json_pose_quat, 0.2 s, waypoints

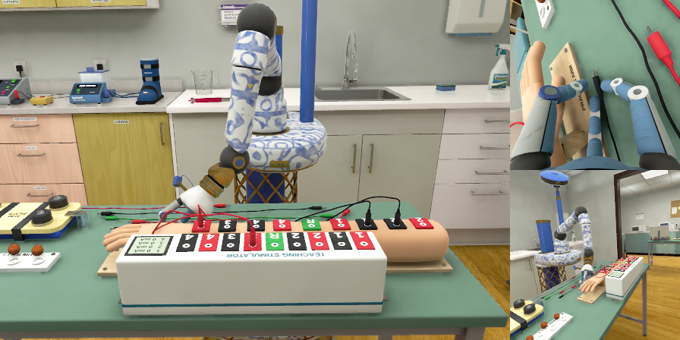R 512 -249 819, 30 -66 -69, -29 63 -72, 23, tips 0 -20 147, 17 9 146, -17 9 146. Base. Camera 1356 -24 1297, -94 -1 -34, -1 100 -2
{"arm": {"position": [0.512, -0.249, 0.819], "rotation": [0.083, -0.197, 0.898, -0.384], "gripper": 0.023, "thumb": [0.000, -0.020, 0.147], "index": [0.017, 0.009, 0.146], "middle": [-0.017, 0.009, 0.146]}, "base": [0.000, 0.000, 0.000]}

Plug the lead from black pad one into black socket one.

{"arm": {"position": [0.510, -0.249, 0.816], "gripper": 0.025, "index": [0.018, 0.011, 0.147], "middle": [-0.018, 0.011, 0.147]}}
